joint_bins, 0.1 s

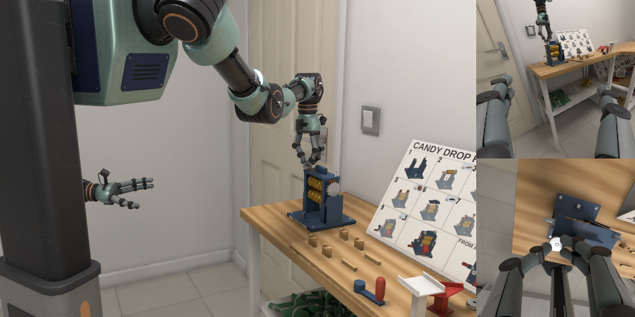R joints 48 -2 52 -2 -100 108, 648 -225 1036, 1 -1 -100, -30 -95 1, 12, tips 0 -15 145, 12 15 147, -12 14 147. L joints -12 24 63 -54 79 132, 373 226 931, 44 -90 -2, -88 -43 -19, 126, tips 0 75 145, 12 -74 147, -12 -74 147. Torso joints 886. Base. Camera -523 -693 1339, 83 51 -23, 52 -85 -2

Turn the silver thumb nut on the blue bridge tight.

128 128 128 128 128 170 27 128 128 128 128 128 128 128 128 128 128 128 128 128 128 128 255 128 128 128 128 128 128 128 128 128 128 128 128 128
